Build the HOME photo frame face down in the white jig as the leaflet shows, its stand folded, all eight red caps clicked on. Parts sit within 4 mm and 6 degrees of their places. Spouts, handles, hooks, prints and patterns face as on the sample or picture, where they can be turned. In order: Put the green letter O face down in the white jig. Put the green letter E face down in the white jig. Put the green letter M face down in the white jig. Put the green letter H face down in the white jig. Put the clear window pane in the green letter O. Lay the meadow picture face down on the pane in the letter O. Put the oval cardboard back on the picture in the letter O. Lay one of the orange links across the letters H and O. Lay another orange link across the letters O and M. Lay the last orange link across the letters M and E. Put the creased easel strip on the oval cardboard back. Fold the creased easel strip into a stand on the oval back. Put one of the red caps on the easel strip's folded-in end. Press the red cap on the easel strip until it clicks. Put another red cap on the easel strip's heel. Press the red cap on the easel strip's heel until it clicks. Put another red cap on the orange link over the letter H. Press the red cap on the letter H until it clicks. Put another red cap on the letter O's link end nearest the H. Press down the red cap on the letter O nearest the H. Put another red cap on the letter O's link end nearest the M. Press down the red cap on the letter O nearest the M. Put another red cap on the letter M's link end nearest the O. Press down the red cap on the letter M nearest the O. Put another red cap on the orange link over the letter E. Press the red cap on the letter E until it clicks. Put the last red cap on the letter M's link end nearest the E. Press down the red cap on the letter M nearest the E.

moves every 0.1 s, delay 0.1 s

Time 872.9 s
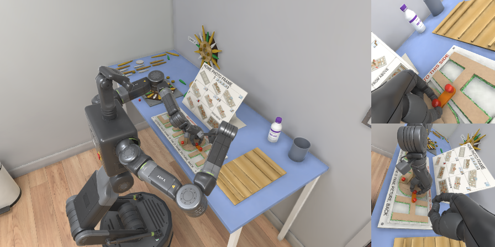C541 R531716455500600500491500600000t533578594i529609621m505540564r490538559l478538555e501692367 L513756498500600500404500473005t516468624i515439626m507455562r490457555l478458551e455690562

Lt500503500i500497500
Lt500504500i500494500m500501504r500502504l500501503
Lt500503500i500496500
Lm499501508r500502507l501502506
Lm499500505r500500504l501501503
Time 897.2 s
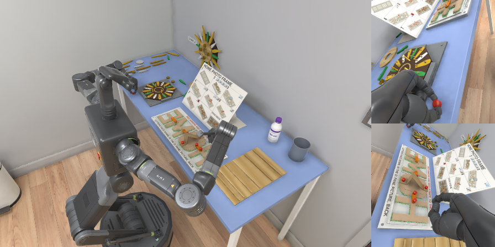C541 R531716455500600500491500600000t533578594i529609621m505540564r490538559l478538555e501692367 L399759637500600499403500524004t515467624i516440625m507456567r490459558l479460553e334706584

L518466481501501500500r499498499l500499499
L528473470e498504497
L534484462
L537493458
L538498457
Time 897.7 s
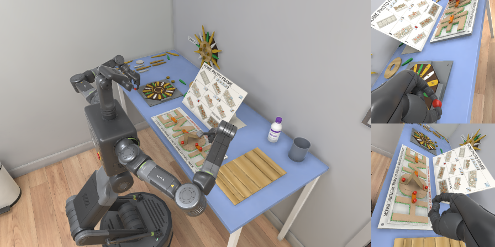C541 R531716455500600500491500600000t533578594i529609621m505540564r490538559l478538555e500691367 L409745627500600501403500525004t515468624i516440625m507456565r490457557l478459552e333706582

L539499457t502492498i501508498m500499499
L540500457t502493499i501506499r500500499
L539500457i501507498
L539499457t500491498i501509497
L538499457t500493498i501508498m500500499
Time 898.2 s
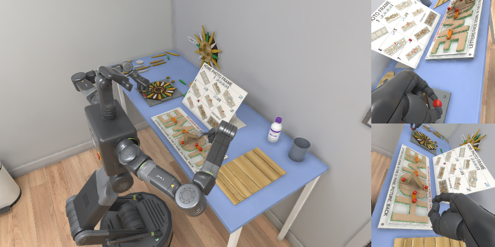C541 R531716455500600500491500600000t533578594i529609621m505540564r490538559l478538555e500692367 L428745605500600501403500525005t516467624i516440626m507455564r490458557l478459552e335704584

L538499458i501506498
L538500457i501507498
L538500457i501506498m500500501
L539500457i501507498
L539499458i501506498
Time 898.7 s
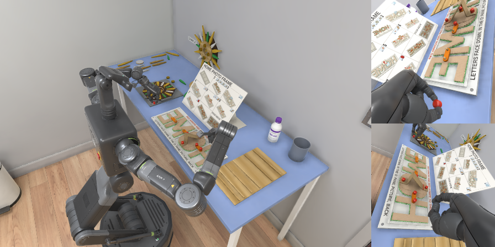C541 R531716455500600500491500600000t533578594i529609621m505540564r490538559l478538555e500691367 L447745583500600501403500525005t515467624i516441625m507455563r490458557l478459552e347701592

Re499500500 L538499458e547486516
L537499457r500500501e551484515
L537499458e555484511
L537501457t501494498
L538499458
